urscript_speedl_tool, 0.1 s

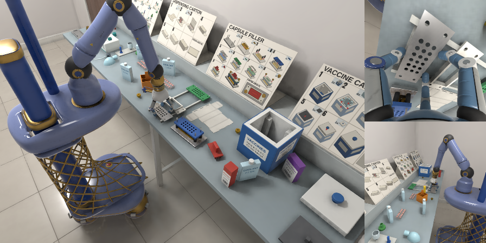R -105 881 1011, 8 100 6, 78 -10 61, 68, tips 0 -52 148, 32 19 147, -32 19 147. Base. Camera 906, 0 69 72, 100 0 0

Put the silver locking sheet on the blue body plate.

speedl(in_tool([0.000, 0.000, 0.000, 0.00, 0.00, 0.00]), a=5)
rq_move(164)
set_thumb([0.000, 0.026, -0.002])
set_index([-0.018, -0.012, 0.000])
set_middle([0.018, -0.012, 0.000])
set_base([0.000, 0.000, 0.00])
